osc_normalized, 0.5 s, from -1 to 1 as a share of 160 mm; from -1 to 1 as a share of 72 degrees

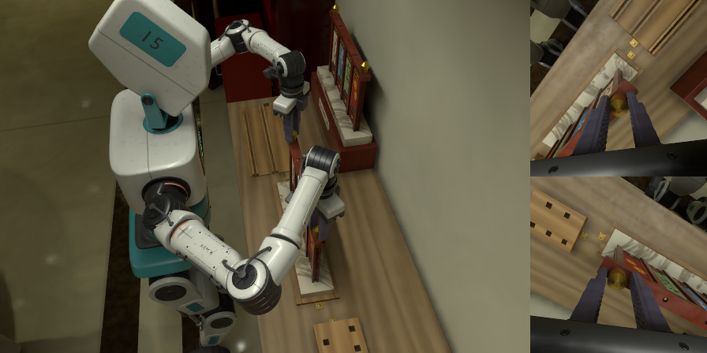R 406 -272 1070, 0 0 -100, -31 95 0, 36. L 425 87 1069, 0 0 -100, 70 71 0, 27. Base. Camera 197 -879 2029, 9 65 -76, 98 -20 -6

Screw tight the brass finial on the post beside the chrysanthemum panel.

[0.000, 0.000, 0.000, 0.000, 0.000, -0.156, 1.00, 0.000, 0.002, 0.000, 0.001, 0.000, 0.160, 0.41, 0.000, 0.000, 0.000]
